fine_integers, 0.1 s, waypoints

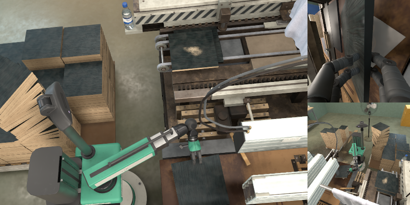R 606 62 106, 8 -75 -65, -7 65 -76, 7, tips 18 -4 141, 18 19 150, -18 19 150, -18 -5 141. Camera 436 -399 1867, -3 45 -89, 100 -7 -7
60585,6183,10641,-1468,28104,-12848,743,1830,-400,14116,1842,1943,15007,-1842,1926,14996,-1842,-517,14108

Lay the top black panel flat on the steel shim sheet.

60595,6768,9277,-1490,28573,-11866,1004,1830,-700,14216,1842,1951,14974,-1842,1930,14959,-1842,-817,14208
